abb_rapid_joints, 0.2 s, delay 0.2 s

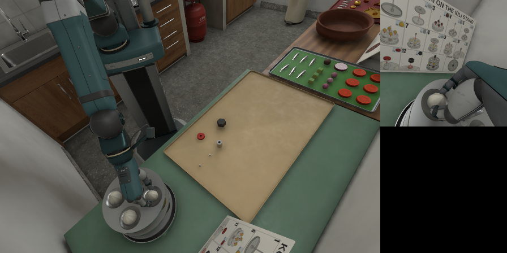R joints -3 45 92 4 16, 713 54 166, 3 17 -98, 98 -18 0, 14, tips 16 27 124, 16 66 125, 7 45 63. Torso joints 731. Camera 931 201 705, -61 3 -79, 23 96 -14
MoveAbsJ [-2.6,45.3,92.5,4.2,16.4], vmax, fine, tool0;
g_MoveTo 14.0;
Set_thumb [15.5,26.5,124.3];
Set_index [15.8,65.8,125.5];
Set_middle [6.6,45.2,63.0];
Set_torso [731.1];

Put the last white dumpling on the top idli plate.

MoveAbsJ [-2.6,45.5,92.4,4.1,16.4], vmax, fine, tool0;
g_MoveTo 14.9;
Set_thumb [15.5,24.9,124.3];
Set_index [15.8,66.8,125.9];
Set_middle [6.6,45.3,63.0];
